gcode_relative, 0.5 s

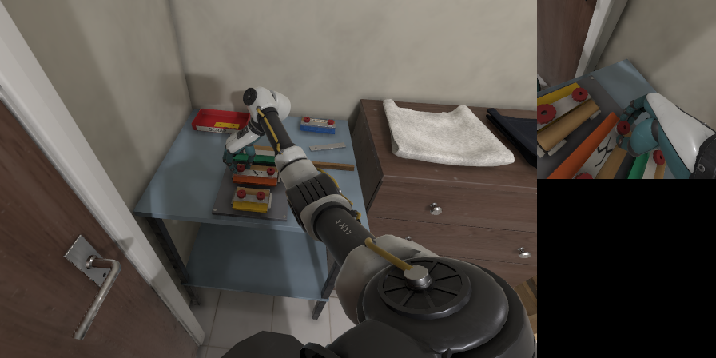R 576 -371 59, 0 0 -100, 48 87 0, 25, tips 14 26 124, 24 67 125, 6 65 125, -10 43 56, -22 41 51. Base. Head -39 44. Camera 71 -56 611, 53 -45 -72, -63 -77 2

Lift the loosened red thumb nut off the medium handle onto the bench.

G91 G1 X-1.1 Y0.5 Z-0.1 A-0.4 B0.3 C-48.2 S35.9
M100 (thumb) 1.0 -3.1 0.1
M100 (index) 0.0 2.4 -0.1
M100 (middle) 1.0 3.8 0.0
M100 (ring) 0.3 -4.4 8.9
M100 (little) -0.7 -1.1 4.2
